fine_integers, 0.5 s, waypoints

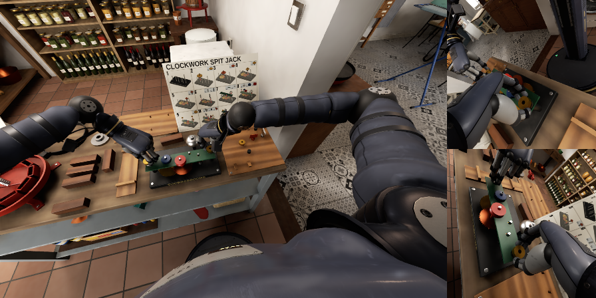R 460 -69 927, 0 0 -100, 71 70 0, 21, tips 13 28 124, 24 64 125, 6 65 125, -10 43 56, -22 42 51. L 474 161 926, 1 -1 -100, 55 84 0, 21, tips 16 -28 125, 24 -65 125, 6 -64 125, -10 -43 56, -22 -42 51. Base. Camera 119 -21 1403, 55 -16 -82, -28 -96 0
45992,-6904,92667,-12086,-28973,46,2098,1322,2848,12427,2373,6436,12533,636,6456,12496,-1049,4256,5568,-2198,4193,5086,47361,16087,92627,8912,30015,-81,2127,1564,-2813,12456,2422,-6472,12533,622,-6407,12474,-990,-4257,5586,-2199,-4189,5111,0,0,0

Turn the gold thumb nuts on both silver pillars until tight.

46048,-6848,92575,-22771,-21662,10,705,1408,3230,12332,2314,6277,12483,661,6293,12440,-1072,4265,5559,-2121,4096,5162,47342,16062,92682,19414,24627,-93,685,1511,-3181,12349,2327,-6288,12488,624,-6270,12382,-1001,-4237,5579,-2166,-4194,5126,41,0,2
